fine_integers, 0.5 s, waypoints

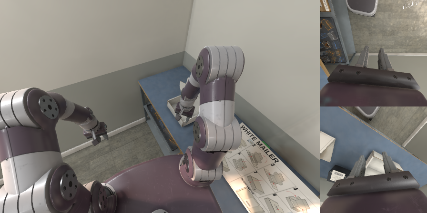R 340 -269 198, 1 0 -100, 64 77 0, 50. L 366 200 182, -4 0 -100, 1 100 0, 30. Base. Head -18 53. Camera 13 -21 839, 57 -19 -80, -31 -95 0
34010,-26857,19786,10660,29498,46,4976,36647,19964,18164,-106,-30973,59,2973,0,0,0,-3124,9264

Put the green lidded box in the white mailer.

31172,-46348,24566,18299,25230,-331,4976,36646,19823,18193,-105,-30982,35,2973,-3,-1,3,-3125,9264
